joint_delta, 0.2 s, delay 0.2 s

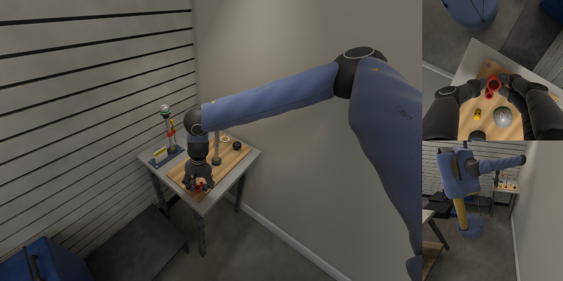R joints 99 5 -109 113 -67 0 110, 564 161 806, 1 5 -100, 7 100 5, 20, tips 0 -22 176, 15 20 178, -15 22 178. Torso joints 637. Base. Head 11 40. Camera 140 15 1461, 75 15 -65, 20 -98 0

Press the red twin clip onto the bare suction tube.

R546513536513480553516485t500509497i500494498m500491497 T501 B500500500
